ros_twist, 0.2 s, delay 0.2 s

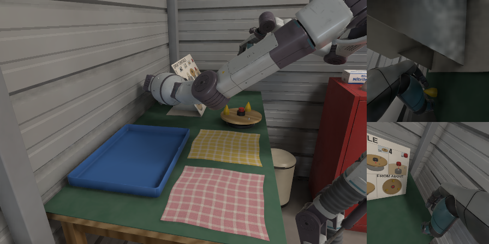R 688 -212 1042, 0 0 -100, 97 -23 0, 45, tips 21 26 153, 30 91 154, 6 91 154. L 959 204 855, 70 -23 -68, 7 96 -26, 24, tips 21 -27 153, 22 -89 155, 8 -54 92. Base. Camera -223 1027 1290, 72 -58 -38, -64 -77 -3

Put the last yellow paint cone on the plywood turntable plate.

right_twist: {linear: {x: 0.000, y: 0.000, z: 0.000}, angular: {x: 0.00, y: 0.00, z: 0.00}}
right_gripper: {position: 0.045}
right_thumb: {thumb_x: 0.000, thumb_y: 0.000, thumb_z: 0.000}
right_index: {index_x: 0.000, index_y: 0.000, index_z: 0.000}
right_middle: {middle_x: 0.000, middle_y: 0.000, middle_z: 0.000}
left_twist: {linear: {x: 0.011, y: -0.012, z: -0.015}, angular: {x: 0.00, y: 0.00, z: 0.00}}
left_gripper: {position: 0.024}
left_thumb: {thumb_x: 0.000, thumb_y: 0.000, thumb_z: 0.000}
left_index: {index_x: 0.000, index_y: 0.000, index_z: 0.000}
left_middle: {middle_x: 0.000, middle_y: 0.000, middle_z: 0.000}
cmd_vel: {linear: {x: 0.000, y: 0.000}, angular: {z: 0.00}}
